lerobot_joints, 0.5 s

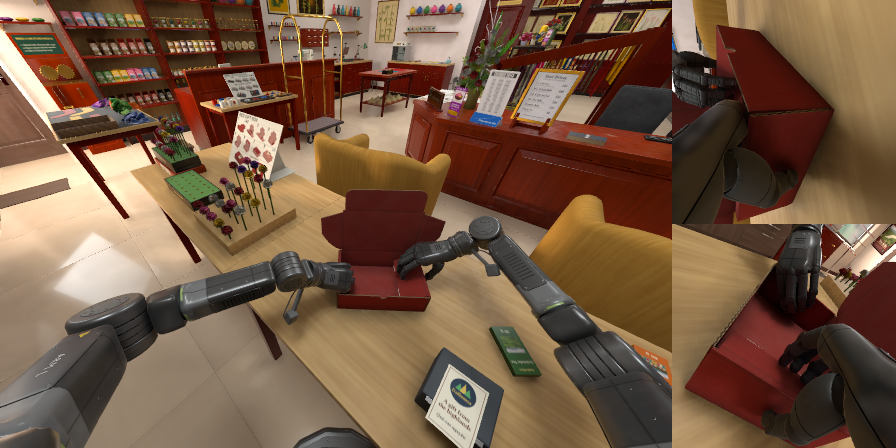R joints 48 37 -37 68 99 -84 -77, 512 -219 853, 0 22 -97, 1 97 22, 52, tips 15 18 125, 21 84 125, 4 86 125, -13 78 122, -28 78 110. L joints 58 32 -78 98 53 -37 -46, 509 5 828, 63 -6 -77, 15 99 4, 4, tips 13 -37 124, 20 -56 125, 4 -55 123, -12 -53 121, -27 -55 109. Torso joints 298. Base. Head 2 38. Camera 96 2 1399, 77 2 -64, 3 -100 0
{"right_j1.pos": 48.4, "right_j2.pos": 37.3, "right_j3.pos": -36.6, "right_j4.pos": 67.6, "right_j5.pos": 99.1, "right_j6.pos": -83.8, "right_j7.pos": -77.5, "right_grip.pos": 54, "right_thumb_x.pos": 14.8, "right_thumb_y.pos": 18.2, "right_thumb_z.pos": 124.5, "right_index_x.pos": 20.9, "right_index_y.pos": 84.0, "right_index_z.pos": 125.4, "right_middle_x.pos": 4.1, "right_middle_y.pos": 85.5, "right_middle_z.pos": 125.1, "right_ring_x.pos": -12.8, "right_ring_y.pos": 77.6, "right_ring_z.pos": 121.7, "right_little_x.pos": -27.6, "right_little_y.pos": 78.0, "right_little_z.pos": 109.7, "left_j1.pos": 58.0, "left_j2.pos": 32.1, "left_j3.pos": -78.0, "left_j4.pos": 97.6, "left_j5.pos": 53.4, "left_j6.pos": -37.2, "left_j7.pos": -45.9, "left_grip.pos": 4, "left_thumb_x.pos": 13.4, "left_thumb_y.pos": -37.1, "left_thumb_z.pos": 123.7, "left_index_x.pos": 20.3, "left_index_y.pos": -56.3, "left_index_z.pos": 124.5, "left_middle_x.pos": 4.4, "left_middle_y.pos": -55.2, "left_middle_z.pos": 123.2, "left_ring_x.pos": -12.4, "left_ring_y.pos": -52.7, "left_ring_z.pos": 120.8, "left_little_x.pos": -26.9, "left_little_y.pos": -55.0, "left_little_z.pos": 109.2, "t1.pos": 298.1, "forward.pos": 0.0, "left.pos": 0.0, "turn_left.pos": 0.0, "pan.pos": 1.7, "tilt.pos": 37.7}

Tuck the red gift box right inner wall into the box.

{"right_j1.pos": 51.2, "right_j2.pos": 38.2, "right_j3.pos": -42.8, "right_j4.pos": 71.1, "right_j5.pos": 92.3, "right_j6.pos": -82.5, "right_j7.pos": -72.2, "right_grip.pos": 41, "right_thumb_x.pos": 15.2, "right_thumb_y.pos": 24.8, "right_thumb_z.pos": 123.9, "right_index_x.pos": 20.9, "right_index_y.pos": 77.6, "right_index_z.pos": 125.3, "right_middle_x.pos": 4.2, "right_middle_y.pos": 79.5, "right_middle_z.pos": 125.2, "right_ring_x.pos": -12.8, "right_ring_y.pos": 77.2, "right_ring_z.pos": 121.7, "right_little_x.pos": -27.6, "right_little_y.pos": 78.8, "right_little_z.pos": 109.5, "left_j1.pos": 57.9, "left_j2.pos": 32.2, "left_j3.pos": -78.1, "left_j4.pos": 97.4, "left_j5.pos": 53.8, "left_j6.pos": -37.0, "left_j7.pos": -46.1, "left_grip.pos": 0, "left_thumb_x.pos": 14.9, "left_thumb_y.pos": -64.7, "left_thumb_z.pos": 110.8, "left_index_x.pos": 19.5, "left_index_y.pos": -39.8, "left_index_z.pos": 116.8, "left_middle_x.pos": 4.7, "left_middle_y.pos": -50.5, "left_middle_z.pos": 121.3, "left_ring_x.pos": -11.5, "left_ring_y.pos": -46.7, "left_ring_z.pos": 117.9, "left_little_x.pos": -26.9, "left_little_y.pos": -55.6, "left_little_z.pos": 109.1, "t1.pos": 297.4, "forward.pos": -0.1, "left.pos": -0.1, "turn_left.pos": 0.0, "pan.pos": 1.7, "tilt.pos": 37.7}
